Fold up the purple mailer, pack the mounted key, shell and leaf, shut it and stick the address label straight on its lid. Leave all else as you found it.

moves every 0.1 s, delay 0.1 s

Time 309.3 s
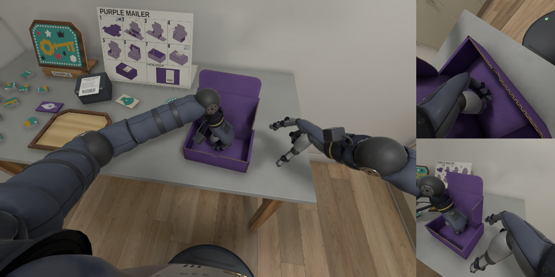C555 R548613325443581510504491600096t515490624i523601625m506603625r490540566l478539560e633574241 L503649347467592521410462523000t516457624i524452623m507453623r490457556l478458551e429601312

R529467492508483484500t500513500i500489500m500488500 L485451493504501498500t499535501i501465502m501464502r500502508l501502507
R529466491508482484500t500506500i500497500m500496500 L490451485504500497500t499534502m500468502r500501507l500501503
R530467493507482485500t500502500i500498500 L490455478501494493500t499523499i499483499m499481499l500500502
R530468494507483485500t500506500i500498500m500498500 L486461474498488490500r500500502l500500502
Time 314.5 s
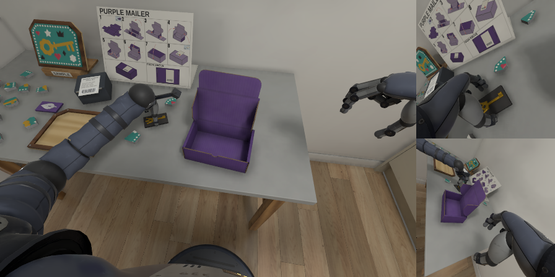C555 R581579317489599513437483576065t515507624i523586625m506587625r490541566l479539560e638554225 L445646380496600500528501404065t515493624i524413625m506413625r490460566l478461559e403606294

L500506500
hold
R500500500
Lt500494500i500505500m500505500
hold
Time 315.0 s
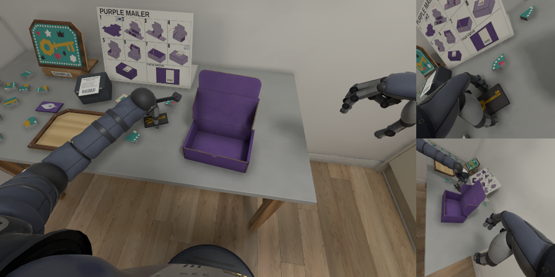C555 R581579317489599513437483576065t515507624i523586625m506587625r490541566l479539560e638554225 L445649381496600500528501404065t515493624i524413625m506413626r490460566l478461559e404607293

Li500505500m500505500
Lt501494500i500505500m500505500
Li500505500m500505500
Li500505500m500505500
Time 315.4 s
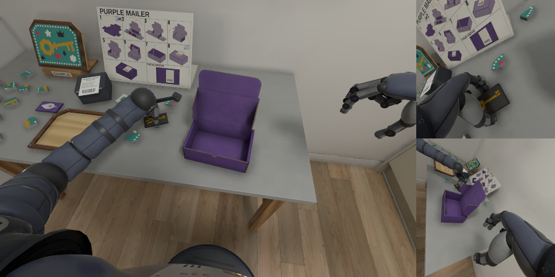C555 R581579317489599513437483576065t515507624i523586625m506587625r490541566l479539560e638554225 L445649381496600500528501404057t514491624i524418625m506419626r490460566l478461559e404607293

Lt501495500i500505500m500505500
Lt500499500i500505500m500500499
Li500505500
Lt501495500i500501500m500503499
Lt501491500i500502500m500505500r500500497l501500498
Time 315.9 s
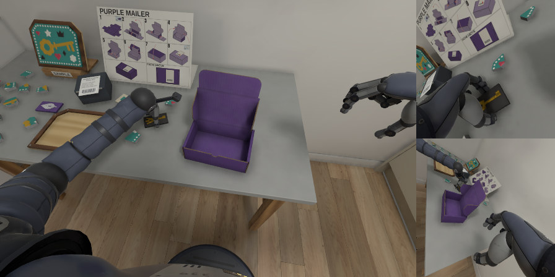C555 R581579317489599513437483576065t515507624i523586625m506587625r490541566l479539560e638554225 L445649381496600500528502404053t515491624i524423626m506422625r490460566l478461559e404607293

hold
Li500503500r500500497l501500497
Lr500500497
Lm500504499r500500497l500500498
hold
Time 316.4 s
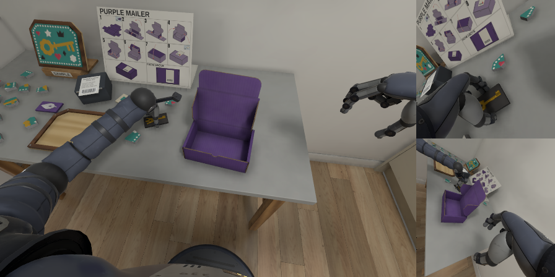C555 R581579317489599513437483576065t515507624i523586625m506587625r490541566l479539560e638554225 L445649381496600500528501404052t515490624i524423626m506423626r490460563l479461556e404607293

Li499503499r500499497l500499498
L500500500
L500495500
L500480500
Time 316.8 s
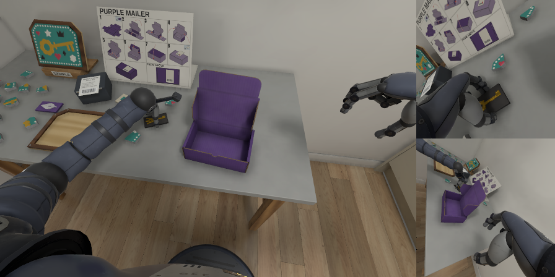C555 R581579317489599513437483576065t515507624i523586625m506587625r490541566l479539560e638554225 L445649381496600500528501404051t515489624i523423625m506423625r490459559l479460554e404607293

L500461500i500503500r500499499l500499499
L501449498500502500500
L503447496500504500500e493482512
L509454490500510500500
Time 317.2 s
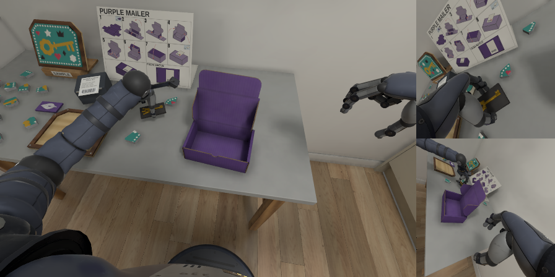C555 R581579317489599513437483576065t515507624i523586625m506587625r490541566l479539560e638554225 L446631380496600501526502404051t515489624i524423625m506423625r490458558l478459553e402603296

L517464481500519500500
L523476475500525500500
L524486474500527500500
L524494473499528500500
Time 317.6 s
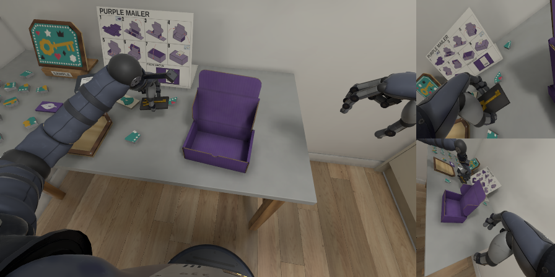C555 R581579317489599513437483576065t515507624i523586625m506587625r490541566l479539560e638554225 L454617372496600502497502400051t515489624i524423626m506423625r490458558l478459553e397598297

L525498473499528500500
L525499474499527499500
L525499473499527499500
L524499473500527500500t499492499
